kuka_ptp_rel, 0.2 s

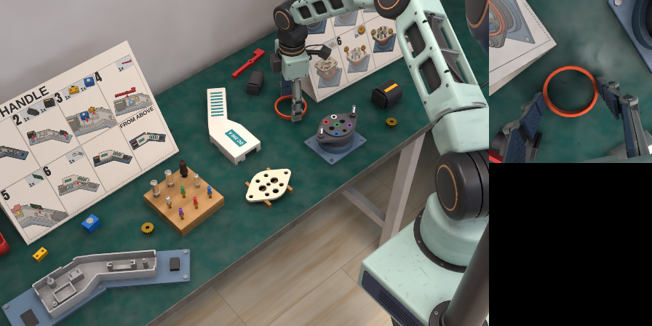R joints 29 67 29 69 -35 52 -61, 632 -146 23, 0 0 -100, -92 40 0, 83. Torso joints 381. Base. Camera -213 609 1116, 53 -37 -76, -62 -79 -4

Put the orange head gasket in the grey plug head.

PTP_REL {A1 0.48, A2 -2.80, A3 0.72, A4 0.90, A5 0.95, A6 1.92, A7 -0.35}
GRIP(78.9)
